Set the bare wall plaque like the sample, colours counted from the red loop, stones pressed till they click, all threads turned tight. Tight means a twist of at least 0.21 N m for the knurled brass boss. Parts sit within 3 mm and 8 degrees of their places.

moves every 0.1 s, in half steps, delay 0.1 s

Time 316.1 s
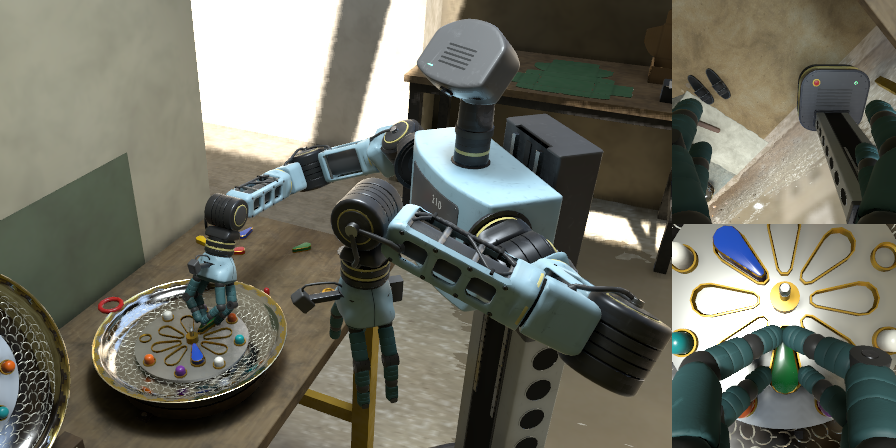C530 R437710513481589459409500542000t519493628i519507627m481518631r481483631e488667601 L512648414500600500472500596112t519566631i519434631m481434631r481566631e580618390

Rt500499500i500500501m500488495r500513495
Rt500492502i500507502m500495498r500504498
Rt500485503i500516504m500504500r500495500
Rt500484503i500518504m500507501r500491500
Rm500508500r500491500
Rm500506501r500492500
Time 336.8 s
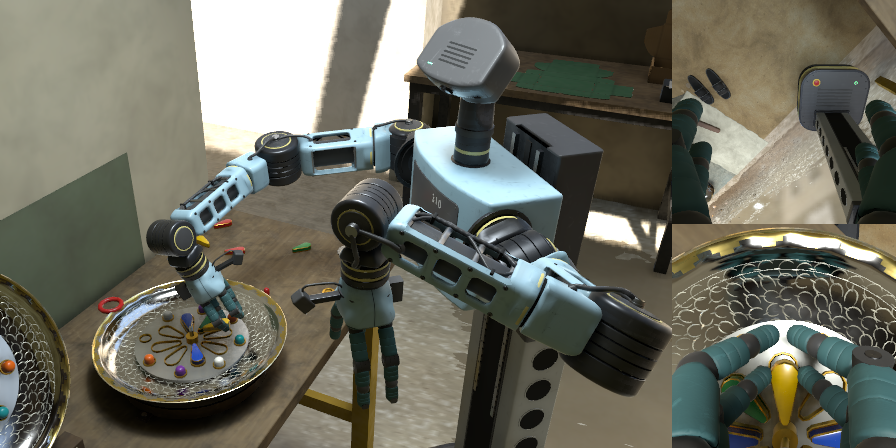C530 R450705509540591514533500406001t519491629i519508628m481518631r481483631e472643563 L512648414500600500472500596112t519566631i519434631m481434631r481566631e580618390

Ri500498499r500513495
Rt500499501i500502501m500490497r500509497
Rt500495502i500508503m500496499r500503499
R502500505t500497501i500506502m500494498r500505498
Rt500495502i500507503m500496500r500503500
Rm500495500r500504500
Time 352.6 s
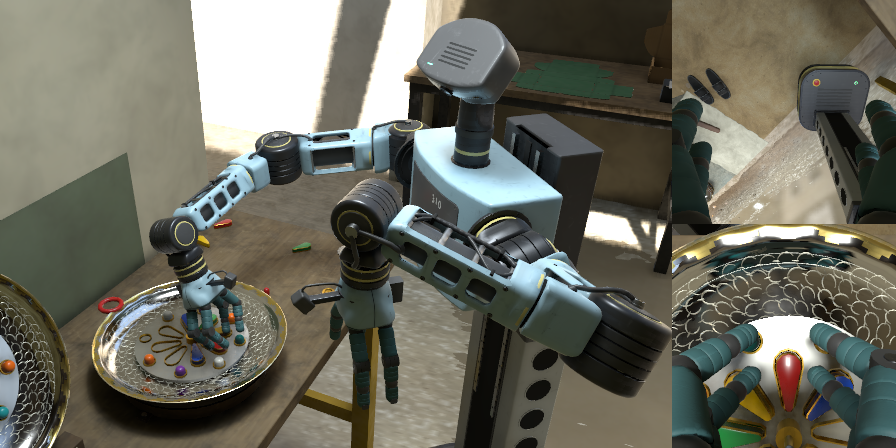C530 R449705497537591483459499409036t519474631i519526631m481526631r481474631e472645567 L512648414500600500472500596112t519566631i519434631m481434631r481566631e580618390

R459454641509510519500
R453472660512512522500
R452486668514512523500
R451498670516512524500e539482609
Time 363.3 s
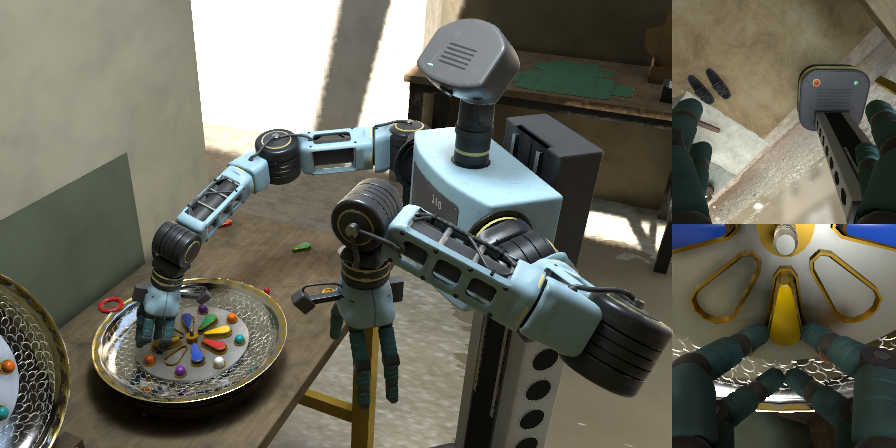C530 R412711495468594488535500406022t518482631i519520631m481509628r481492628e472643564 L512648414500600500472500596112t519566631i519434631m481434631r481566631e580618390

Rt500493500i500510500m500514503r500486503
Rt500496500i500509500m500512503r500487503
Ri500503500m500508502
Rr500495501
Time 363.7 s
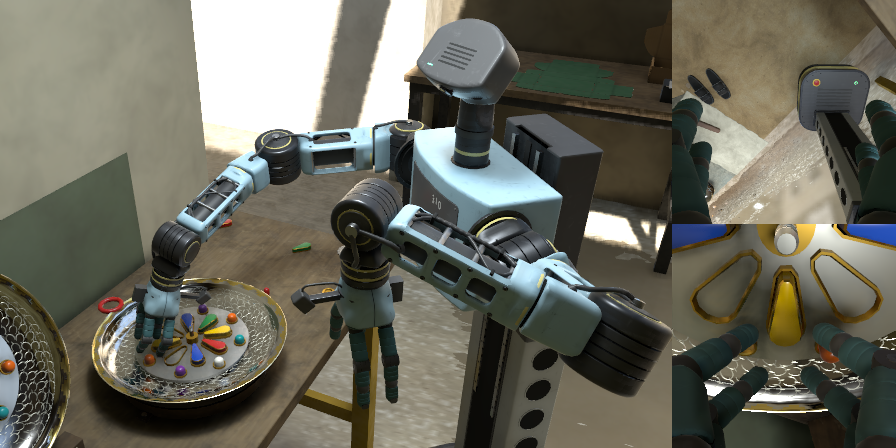C530 R412711495468594488535501406039t518474631i519529631m481522630r481478630e472643564 L512648414500600500472500596112t519566631i519434631m481434631r481566631e580618390

Ri500498500
Ri500497500
Ri500497500m500501500
hold
Ri500498500
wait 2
R501482503t500499500i500501500m500501500r500498500
R502466510500502500500i500501500e497478503
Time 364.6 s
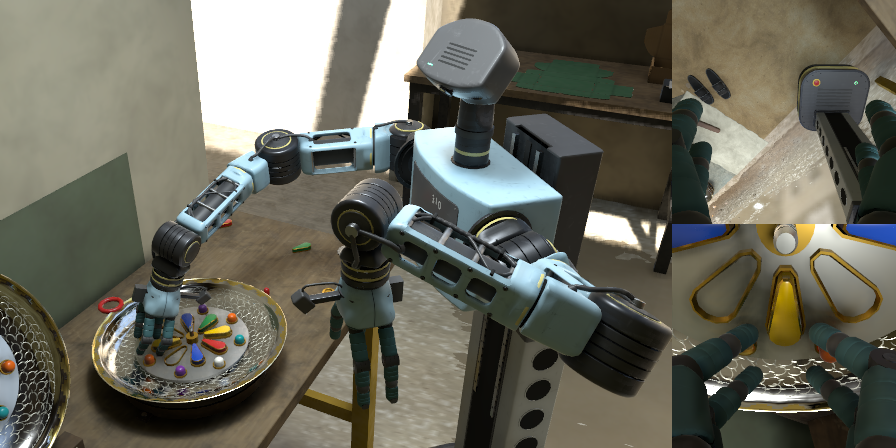C530 R412711495468594488535501406035t518474631i519526631m481525631r481475631e472643564 L512648414500600500472500596112t519566631i519434631m481434631r481566631e580618390

R504452543501516498500r500499500
R506448585500534496500
R509452629500554494500
R510460660501570492500
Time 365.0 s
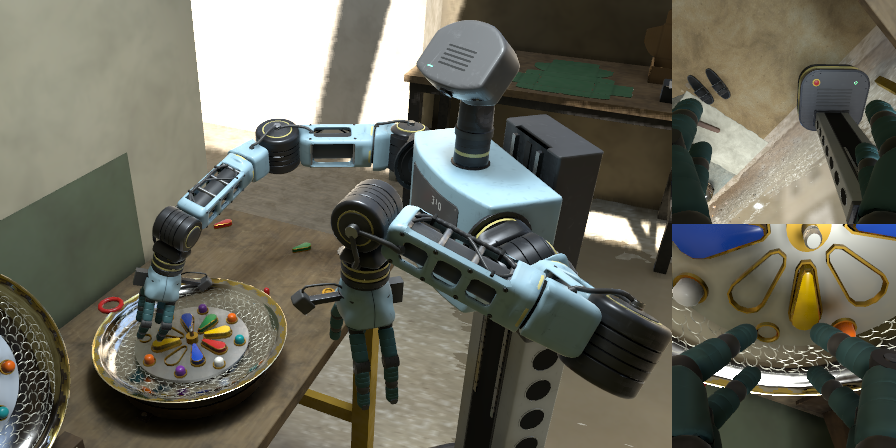C530 R412704502467594492526500403037t518473631i519526631m481526631r481474631e472639569 L512648414500600500472500596112t519566631i519434631m481434631r481566631e580618390

R511472678501582492500e518476607
R514480685499592491500e523482602
R515486688498598490500e529486598
R519492690498604488500e536490595
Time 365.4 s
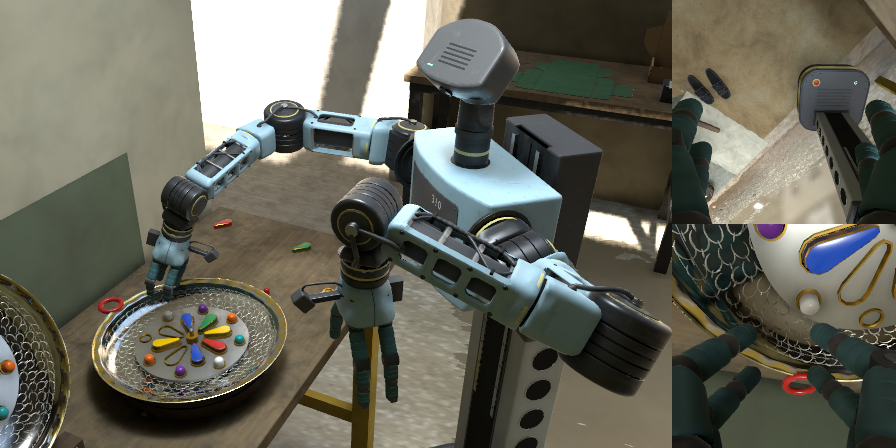C530 R414699529471595505482500402037t518473631i519526631m481526631r481474631e474634586 L512648414500600500472500596112t519566631i519434631m481434631r481566631e580618390

R521498690496606488500
R523502691496610490500
R525504690495612491500
R526506688492612492500
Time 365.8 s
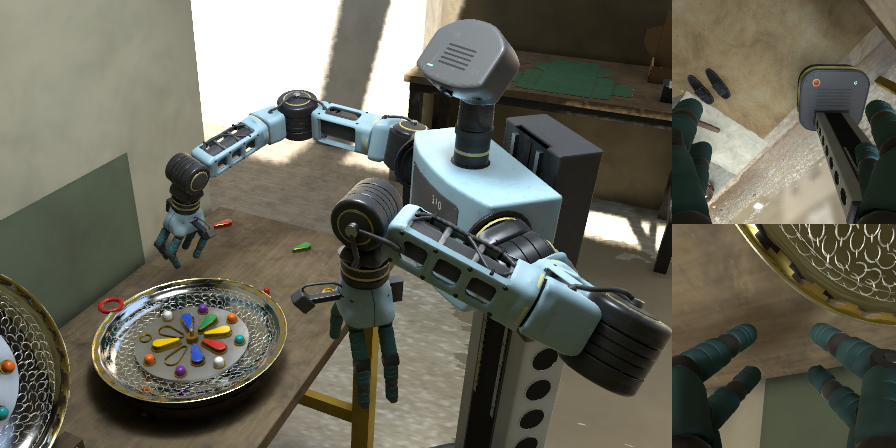C530 R417699559482597516432499427037t518473631i519526631m481526631r481474631e481634601 L512648414500600500472500596112t519566631i519434631m481434631r481566631e580618390

R529510687492612494500e551508571
R530514683492612494500
R531516682491612496500
R531520677492610499500
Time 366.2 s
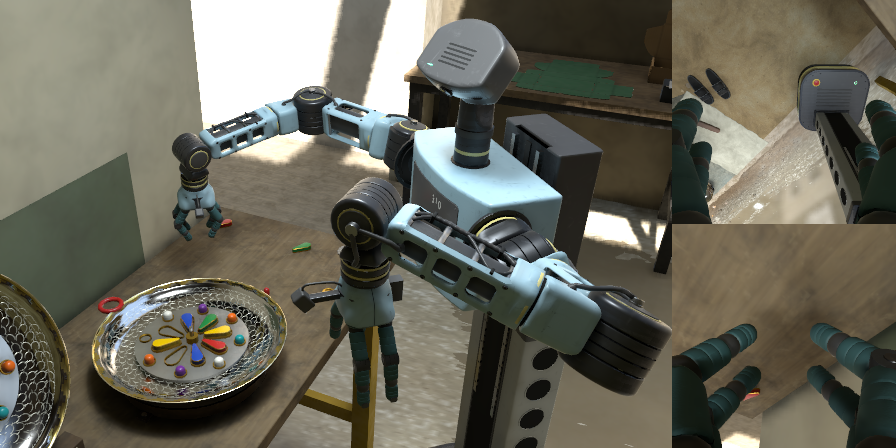C530 R421700588496598517402500479037t518473631i519526631m481526631r481474631e489635614 L512648414500600500472500596112t519566631i519434631m481434631r481566631e580618390

R530524675491608501500
R531530671493604501500
R530536668492598503500
R530542664494594504500
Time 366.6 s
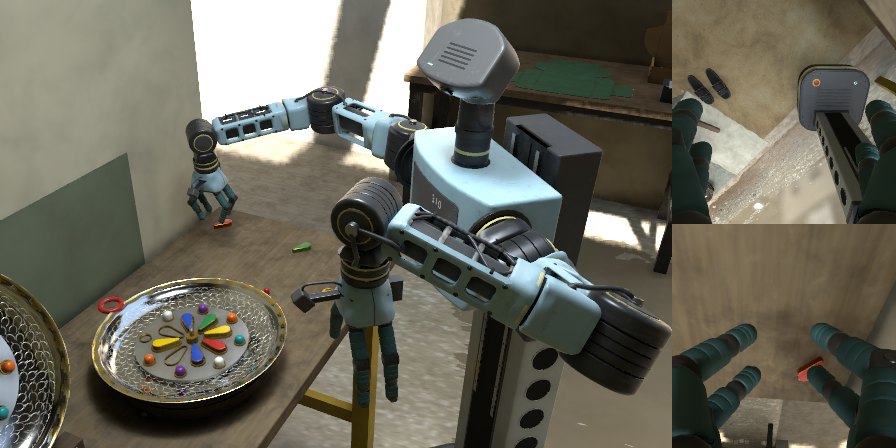C530 R425705615505599511407501536037t518473631i519526631m481526631r481474631e497638621 L512648414500600500472500596112t519566631i519434631m481434631r481566631e580618390

R526552656496586505500
R524560642496578505500
R517560611498558506500
R511554578500540504500
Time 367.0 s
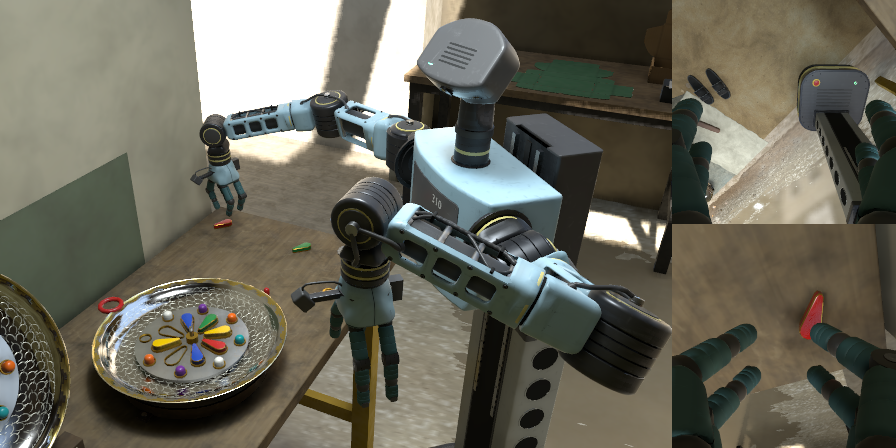C530 R429713639507600504433502575037t518473631i519526631m481526631r481474631e499641623 L512648414500600500472500596112t519566631i519434631m481434631r481566631e580618390

R508538544
R504520521
hold
hold
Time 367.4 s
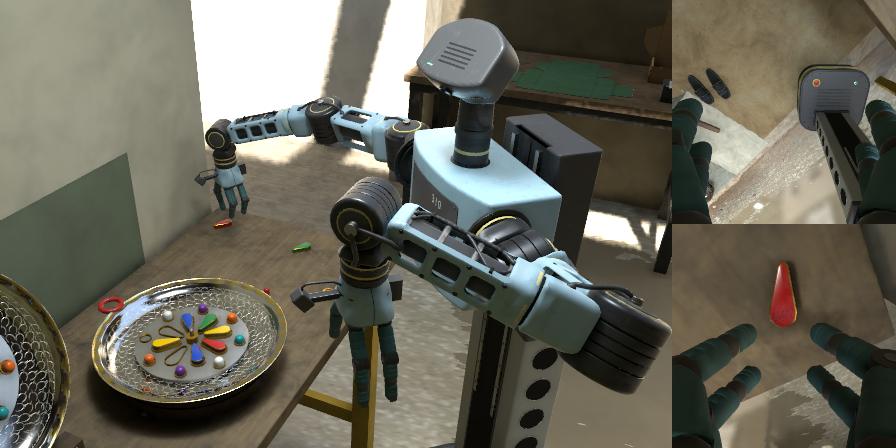C530 R430719647506600503443501582037t518473631i519526631m481526631r481474631e497644621 L512648414500600500472500596112t519566631i519434631m481434631r481566631e580618390

hold
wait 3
R502498496
R502498494
R502498494
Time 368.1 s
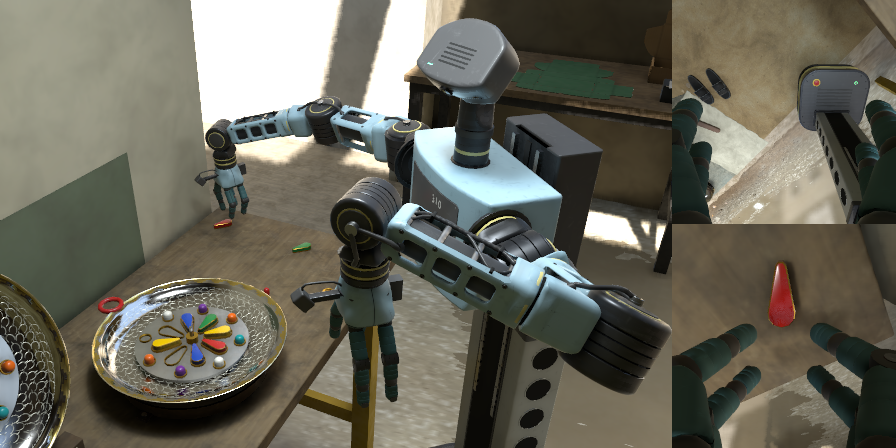C530 R430719647506600504443500582037t518473631i519526631m481526631r481474631e497644621 L512648414500600500472500596112t519566631i519434631m481434631r481566631e580618390

hold
hold
hold
R502516496t500501500i500498500m500498500r500501500e492500492
R502532496t500505499i500493499m500493499r500507499
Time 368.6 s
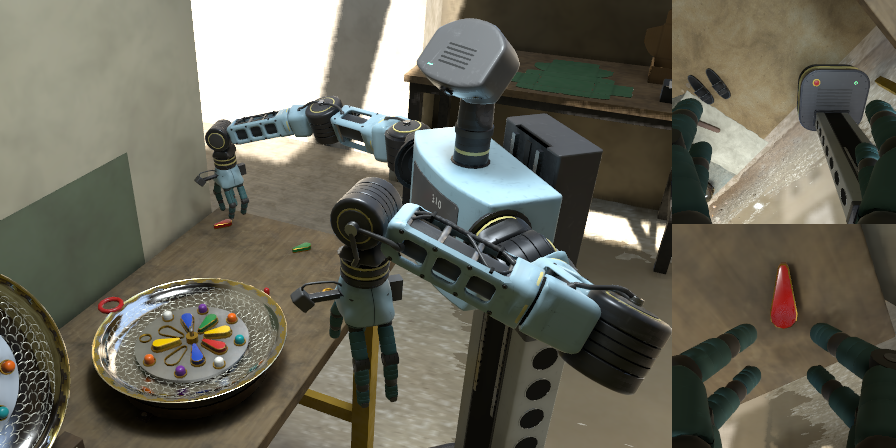C530 R430719646506600504443500582037t518473631i519526631m481526631r481474631e497644621 L512648414500600500472500596112t519566631i519434631m481434631r481566631e580618390

R500540496t500503500i500497500m500498500r500503500
R501536498t500504499i500495499m500495499r500506499
R501524498t500500501i500501500m500501500r500499500
hold
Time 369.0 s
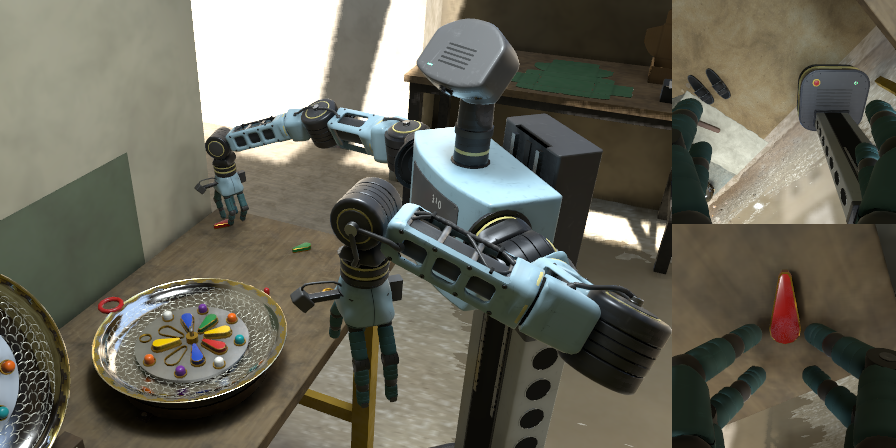C530 R430725646506600504443500582029t518477631i519522631m481522631r481478631e495646619 L512648414500600500472500596112t519566631i519434631m481434631r481566631e580618390

hold
hold
Rt500500499
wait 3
R502500501t500504500i500496500m500496500r500505500
R504502502t500508500r500509500
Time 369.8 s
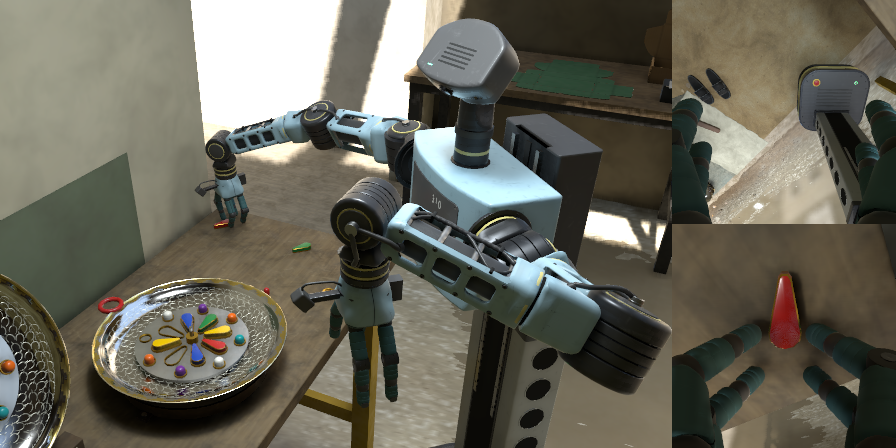C530 R430727646506600504443500582031t518477631i519523631m481523631r481477631e495646619 L512648414500600500472500596112t519566631i519434631m481434631r481566631e580618390

R504502502501500503500t500504500r500504500
Rt500504500i500496500m500496500r500504500
Rt500499500i500496500m500496500r500503500
Ri500501500
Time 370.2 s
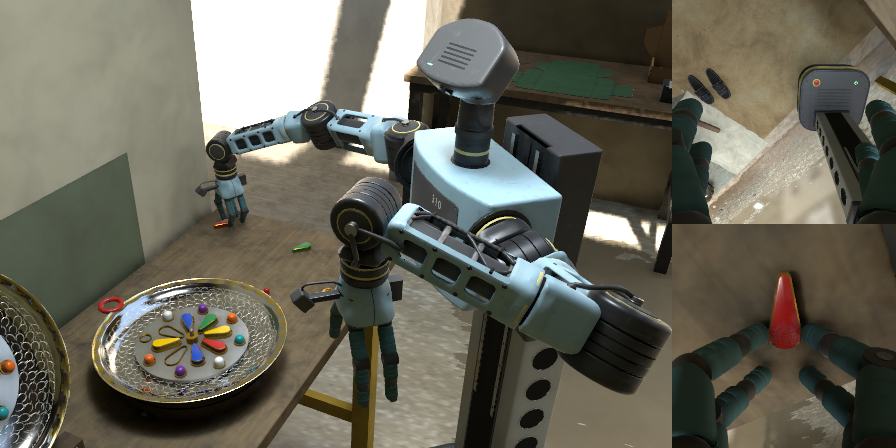C530 R430727646505600504443500582022t518482631i519520631m481519631r481482631e495647619 L512648414500600500472500596112t519566631i519434631m481434631r481566631e580618390

Rt500501500i500499500m500501500r500499500
Rt500505499i500494499m500496499r500504499
Rt500508497i500488496m500491496r500510496
Rt500510497i500485495m500487495r500513495
R503496499t500509497
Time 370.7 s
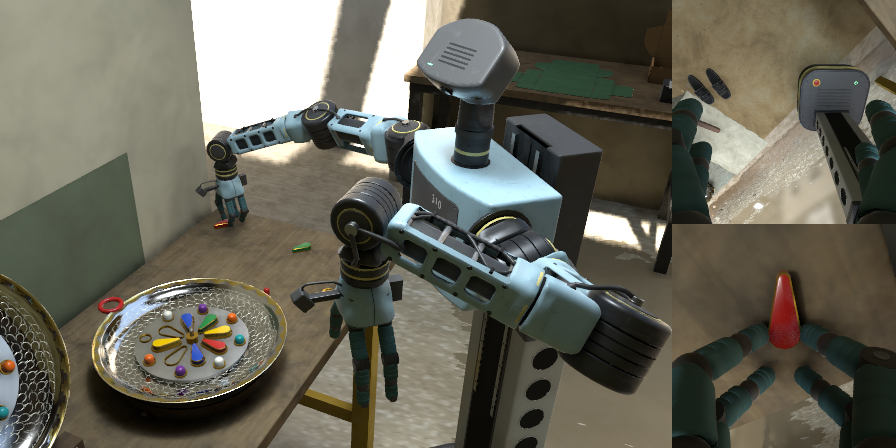C530 R430727646505600504443499582019t518483631i519518631m481514630r481487630e495646619 L512648414500600500472500596112t519566631i519434631m481434631r481566631e580618390

R501484498t500509497i500485495m500493498r500506498
R500470494500498500500m500496499
R497450464500488500500
R495436429500472500500i500485494
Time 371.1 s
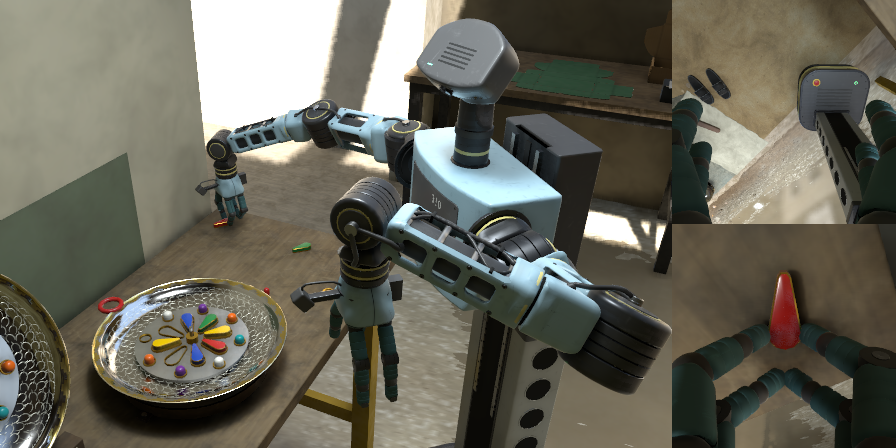C530 R430725646505600504443499582018t518484630i519518631m481507627r481494627e496646620 L512648414500600500472500596112t519566631i519434631m481434631r481566631e580618390

R489430390500456500500
R487430365500442500500
R483434348500432500500
R481440341498426499500e484480491
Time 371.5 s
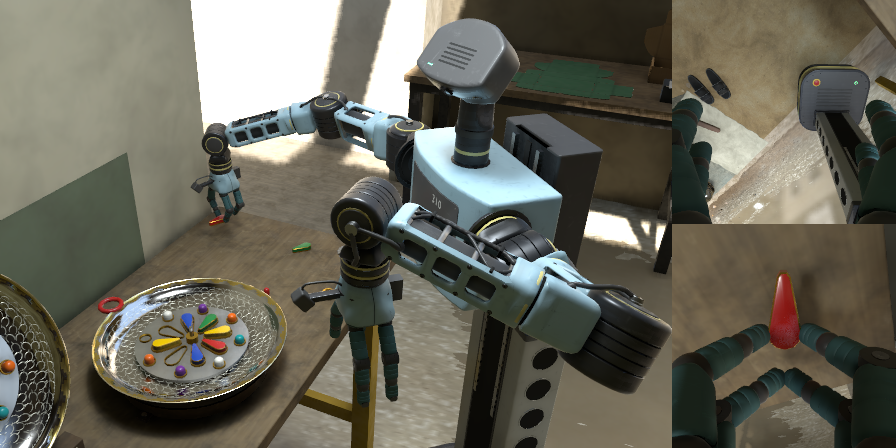C530 R428716632504600505428499570018t518484630i519518631m481507627r481494627e500641624 L512648415500600500472500596112t519566631i519434631m481434631r481566631e580618390

R480446334498422499500e471482475
R479450331498418499500e460482466
R480454329498414499500e449480455
R478458329500412500500
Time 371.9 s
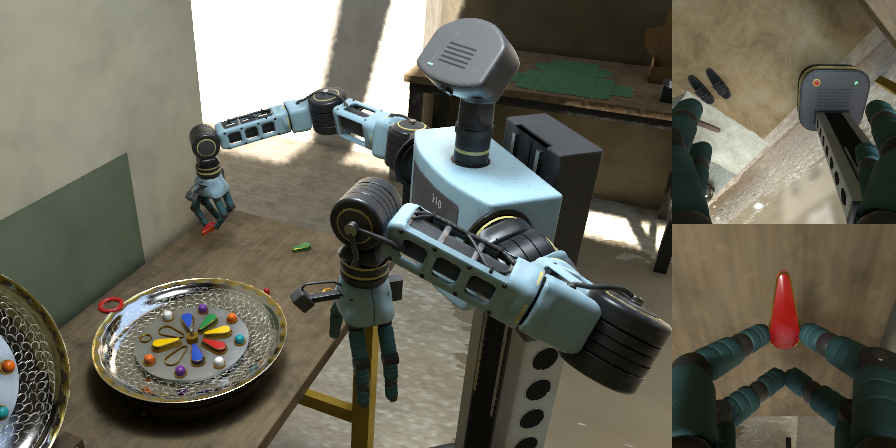C530 R424707607502600507406499535018t518484630i519518631m481507627r481494627e497638621 L512648414500600500472500596112t519566631i519434631m481434631r481566631e580618390

R479462327500412500500
R478466324500412500500
R478472322498412499500
R477476320498412499500
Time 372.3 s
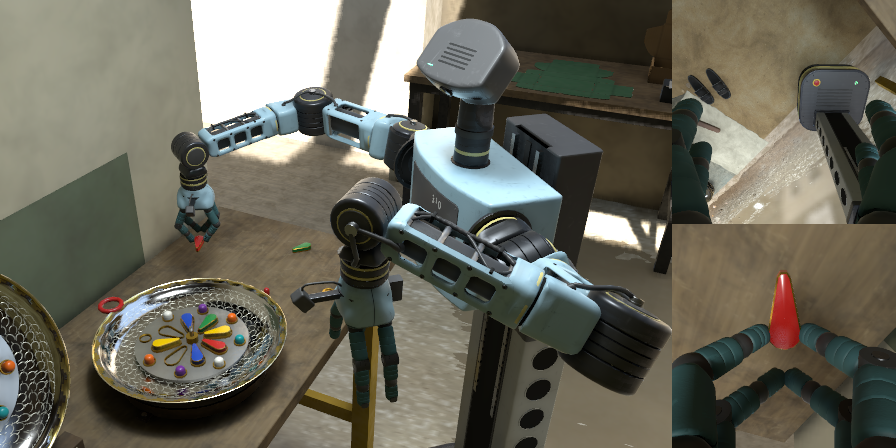C530 R420701580499600507401500488018t518484630i519518631m481507627r481494627e488636612 L512648414500600500472500596112t519566631i519434631m481434631r481566631e580618390

R480480319498414499500e437490390
R481484317498416499500e444492379
R481492317498420499500e451498367
R482502317499424502500e456508354
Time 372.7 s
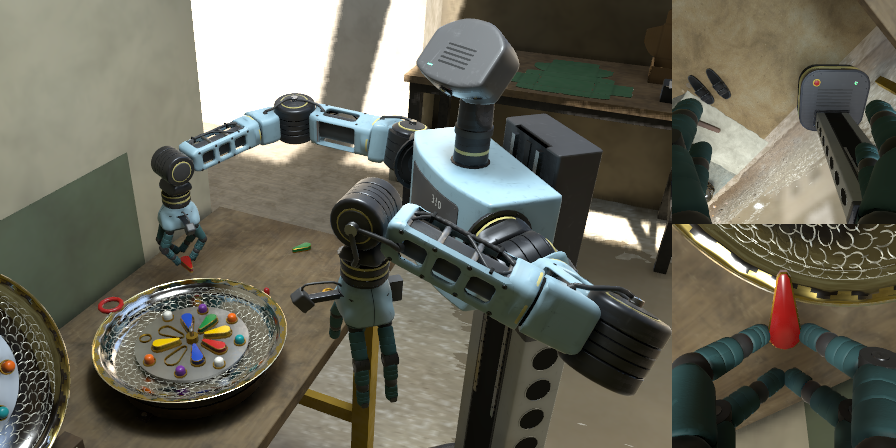C530 R416698551497600506417500444018t518484630i519518631m481507627r481494627e478634596 L512648414500600500472500596112t519566631i519434631m481434631r481566631e580618390

R485518321499430502500e468520346
R487532332497436501500e485528349
R492542367497452501500
R495546407497466501500
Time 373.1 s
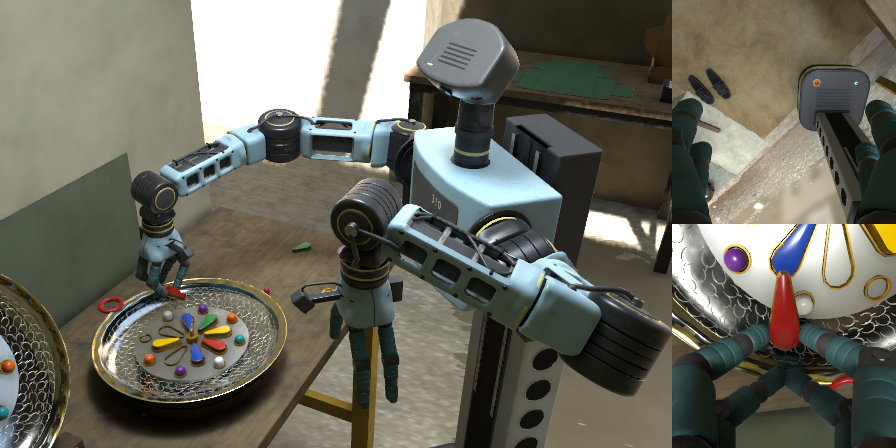C530 R413700523495600504445501416018t518484630i519518631m481507627r481494627e472636573 L512648414500600500472500596112t519566631i519434631m481434631r481566631e580618390

R497538449
R498526478
hold
hold
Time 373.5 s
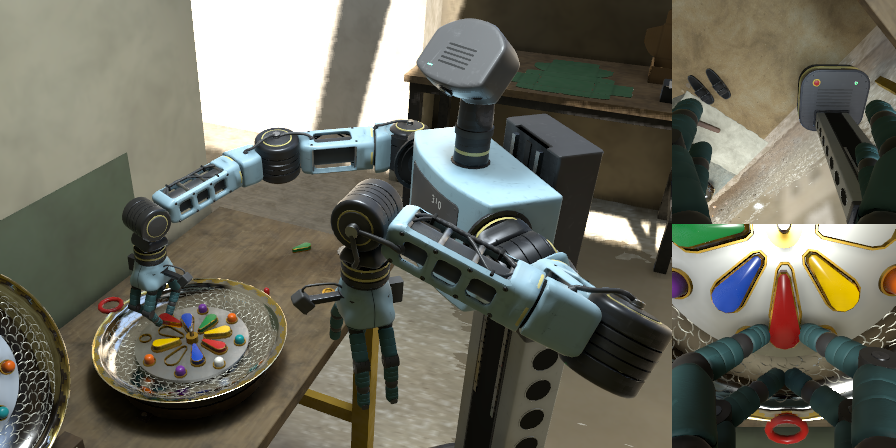C530 R412706511495600503458500409018t518484630i519518631m481507627r481494627e472641560 L512648414500600500472500596112t519566631i519434631m481434631r481566631e580618390

hold
hold
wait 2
R502498505
R503500508
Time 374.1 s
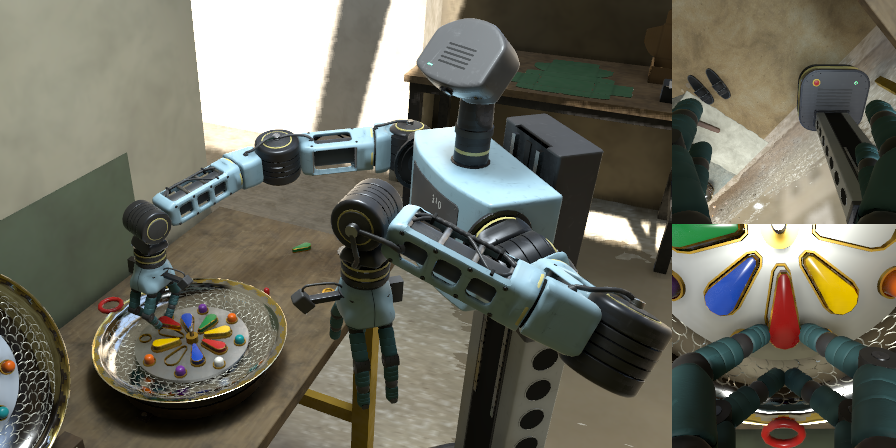C530 R412707510494600502458500409018t518484630i519518631m481507627r481494627e473641560 L512648414500600500472500596112t519566631i519434631m481434631r481566631e580618390

hold
hold
R502498505
hold
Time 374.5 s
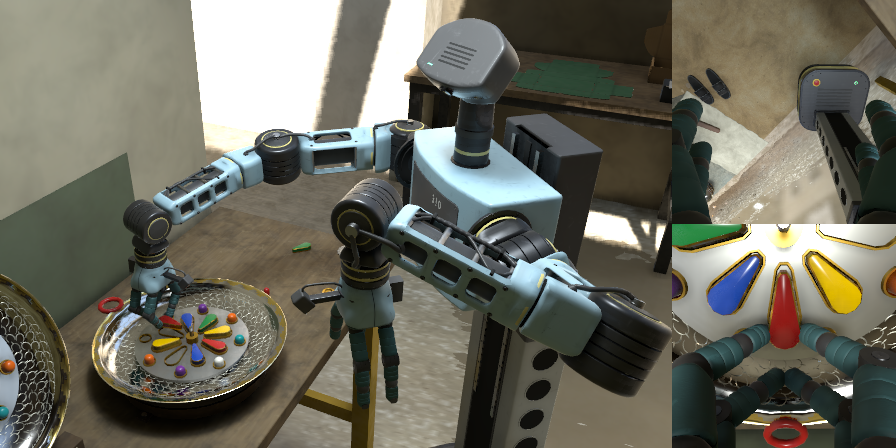C530 R412707511494600502458500409018t518484630i519518631m481507627r481494627e472641561 L512648414500600500472500596112t519566631i519434631m481434631r481566631e580618390

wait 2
R502510501
R502520501501500503500
R502524501
R504522502
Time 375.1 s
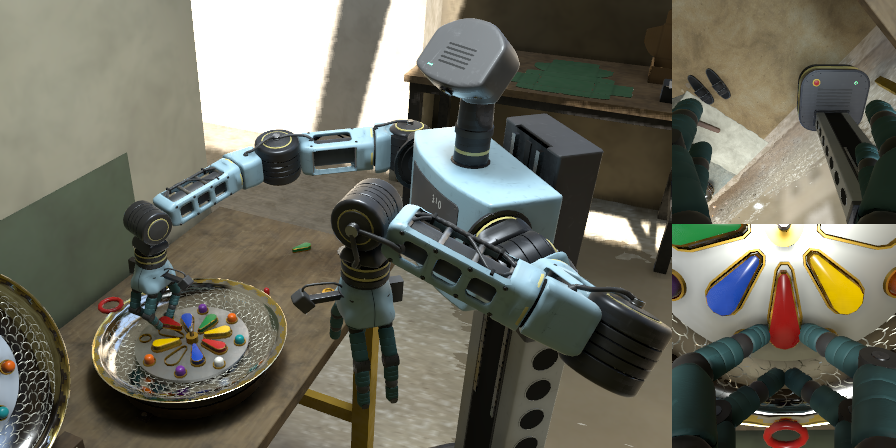C530 R412708511494600502458500409018t518484630i519518631m481507627r481494627e472642560 L512648414500600500472500596112t519566631i519434631m481434631r481566631e580618390

R503516503
R503512503
hold
hold
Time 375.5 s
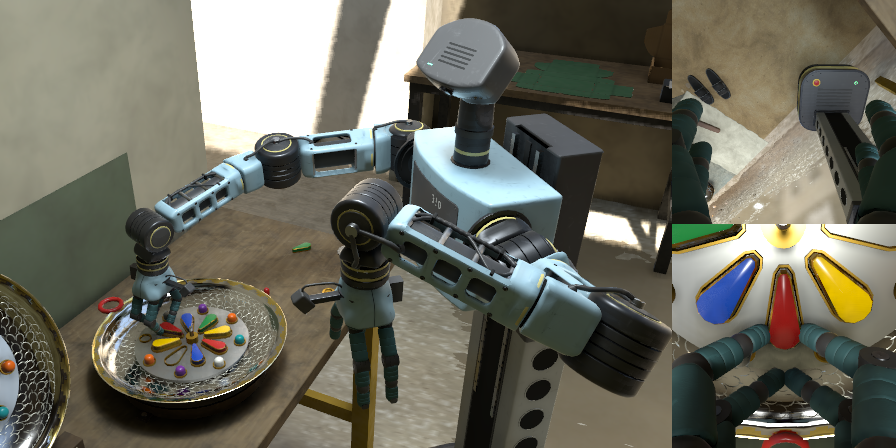C530 R412711511493600503458500409018t518484630i519518631m481507627r481494627e473643560 L512648414500600500472500596112t519566631i519434631m481434631r481566631e580618390

hold
hold
Rt500504499i500492497m500498499r500502499
Rt500501500i500501500m500501500r500501500
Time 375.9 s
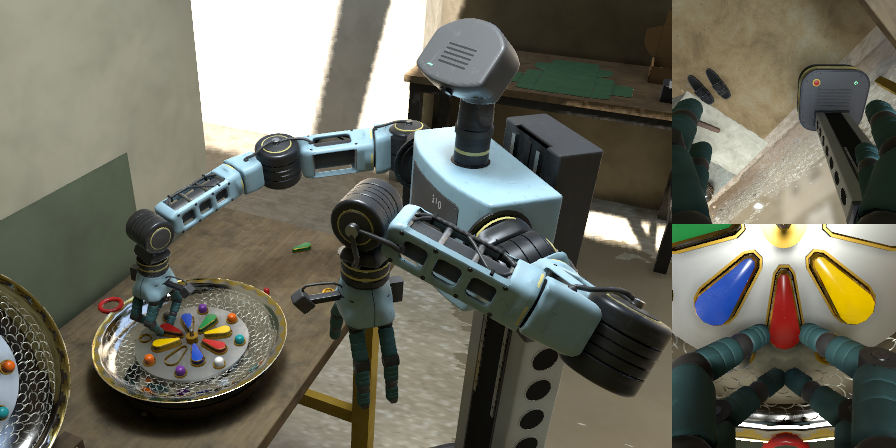C530 R412712511493600503458500409018t518484630i519518631m481507627r481494627e473643560 L512648414500600500472500596112t519566631i519434631m481434631r481566631e580618390

Rt500498500i500502500m500502500r500498500
Rt500496500i500504500m500504500r500496500
Rt500491500i500508500m500511502r500487502
Rt500491500m500513502r500485502
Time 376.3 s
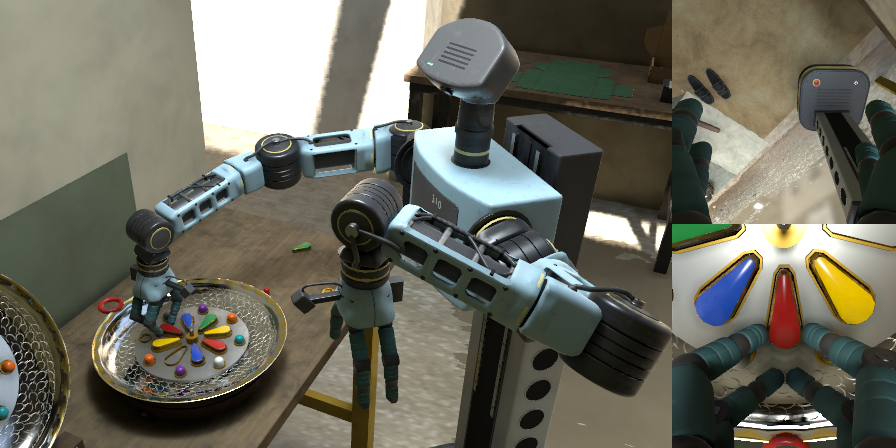C530 R412712511493600503458500409024t518481631i519521631m481510628r481492628e473643560 L512648414500600500472500596112t519566631i519434631m481434631r481566631e580618390

Rt500495500i500504500m500513503r500486503
Rt500499500r500491502
Ri500499500m500505501r500494501
Rm500503501
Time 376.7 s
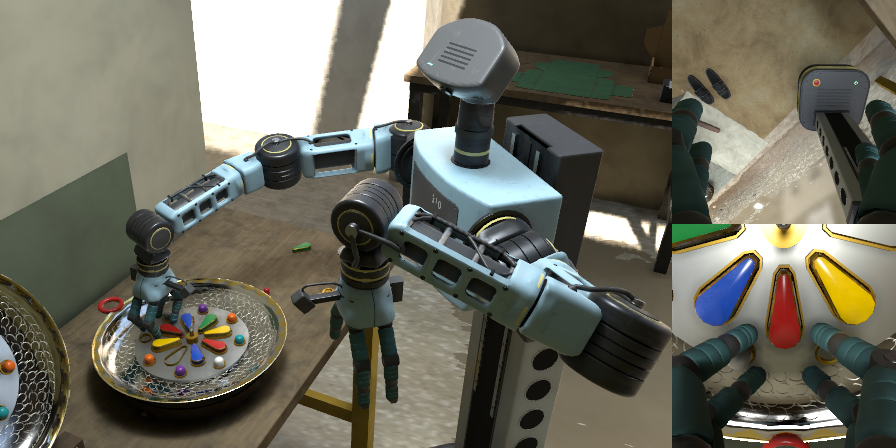C530 R412712511493600503458500409036t518474631i519526631m481523631r481477631e473643560 L512648414500600500472500596112t519566631i519434631m481434631r481566631e580618390

hold
hold
R502494501m500501500 L501496503
R502484501e501486492 L501484503e497484501
R503468503e501470492 L503470503e497470501
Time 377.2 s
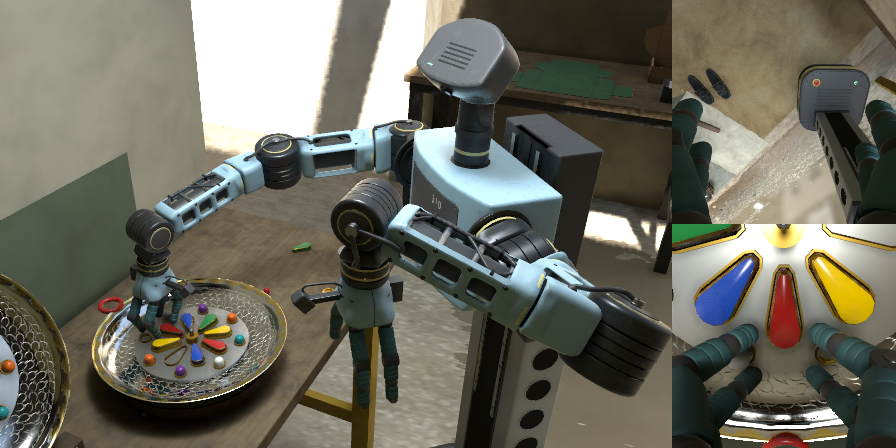C530 R412711511493600503458500409035t518474631i519526631m481525631r481475631e473643560 L512648414500600500472500596112t519566631i519434631m481434631r481566631e580618390

R503452503e500452494 L503452503e497452501
R503436503e500442496 L503436503e497440501
R503430503e500438496 L503430503e497434503
R503432503e500440496 L501432503e497436503
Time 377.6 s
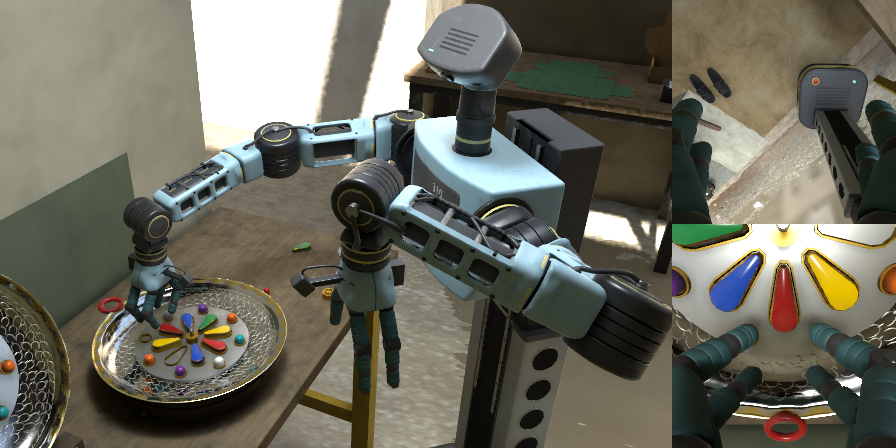C530 R412704511493600503458500409035t518474631i519526631m481525631r481475631e473637560 L512640414500600500472500596112t519566631i519434631m481434631r481566631e580612390

R503442503e500448494 L501440503e497442501
R503442503e500448494 L501442503e497442501
R503444503e500448494 L501444503e497442501
R503444503e500448494 L503446503e497442501
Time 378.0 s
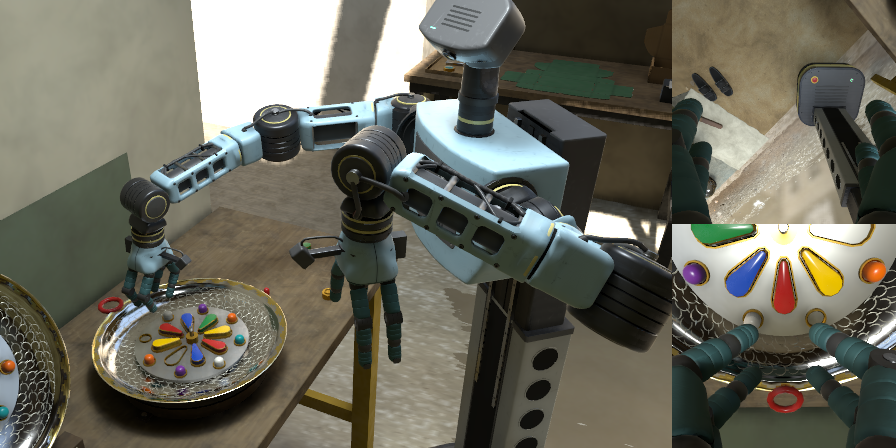C530 R412694511493600503458500409035t518474631i519526631m481525631r481475631e473628560 L512631414500600500472500596112t519566631i519434631m481434631r481566631e580603390

R503444503e500446494 L503444503e497442501
R503444503e501448492 L503444503e497442501
R501446503e501446492 L501444503e498442499
R501454503e502450490 L501454503e498446499
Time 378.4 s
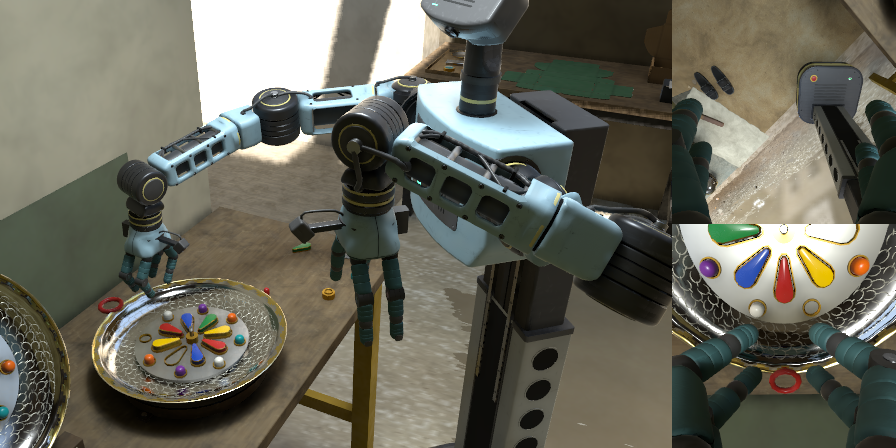C530 R412685511493600503458500409035t518474631i519526631m481525631r481475631e472619560 L512622414500600500472500596112t519566631i519434631m481434631r481566631e580594390

R503468503 L501468503e498460499
hold
hold
hold
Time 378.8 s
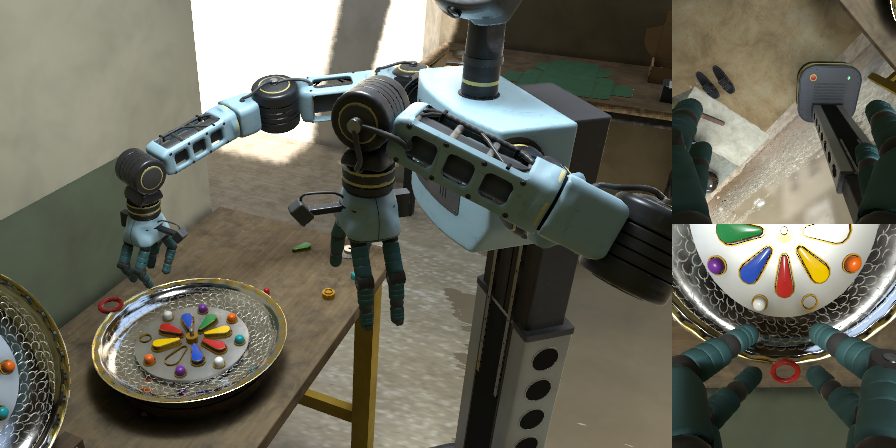C530 R412681511493600503458500409035t518474631i519526631m481525631r481475631e473612560 L512617414500600500472500596112t519566631i519434631m481434631r481566631e580588390

hold
R529504519499504497500t500499500i500501500m500502500r500498500
R560510538498508495500
R593520562495514491500
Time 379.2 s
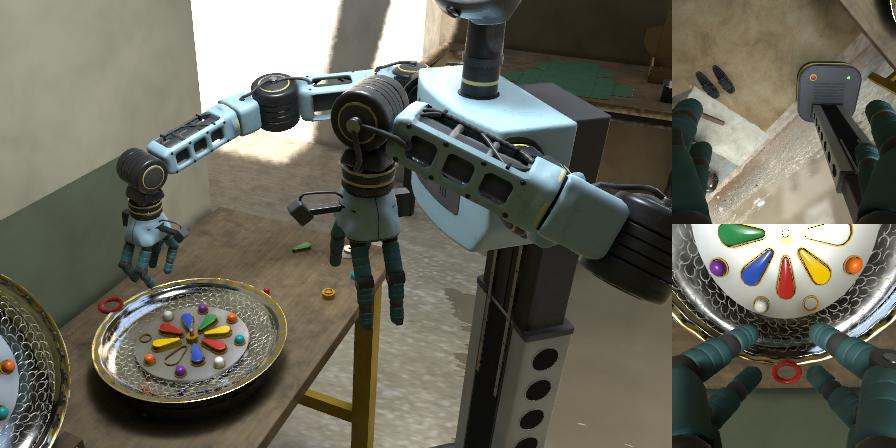C530 R414681512494600503458500409036t518474631i519526631m481526631r481474631e472612561 L512617414500600500472500596112t519566631i519434631m481434631r481566631e580587390

R615528578493520486500i500501500
R629534586492524484500e523500639
R633538585490528483500e531504630
R635540586489530480500e541506625
